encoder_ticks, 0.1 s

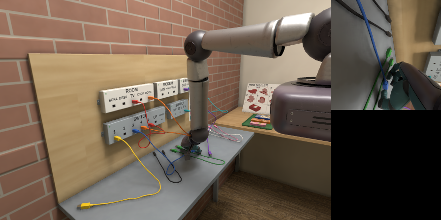R joints 6 89 -10 85 36 -43 -51, 549 -238 824, -4 -68 -74, 100 -7 1, 17, tips 17 25 106, 17 70 108, 6 44 74, -10 40 66, -21 39 60. Torso joints 907. Base. Camera 80 568 1278, 61 -76 -24, -79 -62 -4
2115,3059,1931,3010,2461,1562,1469,17,17,25,106,17,70,108,6,44,74,-10,40,66,-21,39,60,907,0,0,2048

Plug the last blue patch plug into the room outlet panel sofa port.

2115,3059,1931,3011,2461,1561,1469,12,18,30,106,18,65,108,6,44,74,-10,40,66,-21,40,60,907,0,0,2048
